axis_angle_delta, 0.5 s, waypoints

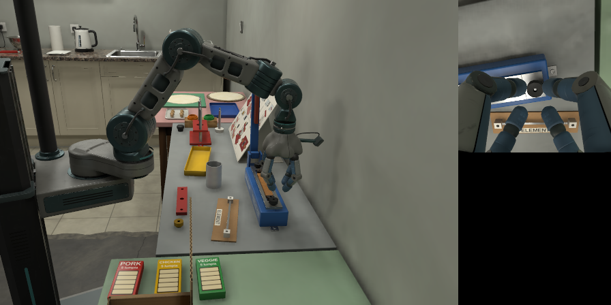R 519 -344 134, 0 0 -100, -97 -24 0, 33, tips 0 -26 157, 26 0 158, 0 26 158, -26 0 158. Base. Camera -41 -1092 608, 43 82 -39, 89 -45 3

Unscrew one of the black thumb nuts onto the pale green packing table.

position: -0.9 0.5 -5.0; rotation: 0.07 -0.02 -1.00 0.5; thumb: 0.0 0.0 0.0; index: 0.0 0.0 0.0; middle: 0.0 0.0 0.0; ring: 0.0 0.0 0.0
base: 0.0 0.0 0.0
